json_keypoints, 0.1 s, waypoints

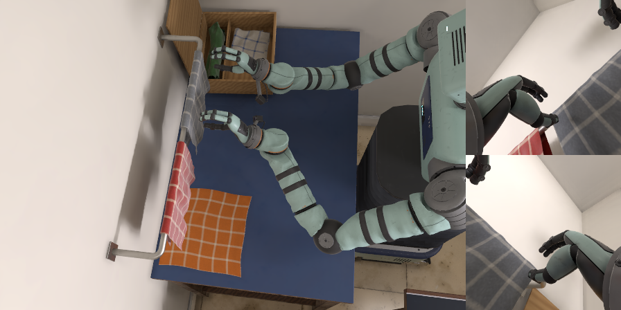R 676 -114 360, 100 0 -4, 4 0 100, 38, tips 13 14 104, 18 64 105, 4 65 105. L 677 73 362, 100 0 -3, -3 0 -100, 38, tips 12 -14 105, 18 -65 105, 3 -65 105. Base. Camera 453 565 1364, 13 -37 -92, -99 -12 -9
{"right": {"points": [556.5, -114.3, 364.5, 675.3, -114.1, 330.9, 677.5, -114.2, 389.0], "thumb": [12.7, 13.9, 104.1], "index": [17.8, 64.3, 105.4], "middle": [3.6, 65.0, 105.3]}, "left": {"points": [557.1, 73.7, 365.7, 676.1, 73.5, 332.5, 678.1, 73.4, 390.5], "thumb": [12.5, -14.2, 104.7], "index": [17.9, -64.9, 105.2], "middle": [3.4, -64.9, 105.3]}, "base": [0.0, 0.0, 0.000]}

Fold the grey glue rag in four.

{"right": {"points": [572.4, -117.3, 349.5, 694.4, -117.2, 331.3, 689.5, -117.3, 388.5], "thumb": [12.8, 13.8, 104.1]}, "left": {"points": [577.4, 76.1, 350.6, 699.5, 75.9, 333.0, 694.3, 75.9, 390.0], "thumb": [12.6, -14.4, 104.7]}, "base": [0.6, -0.1, 0.000]}
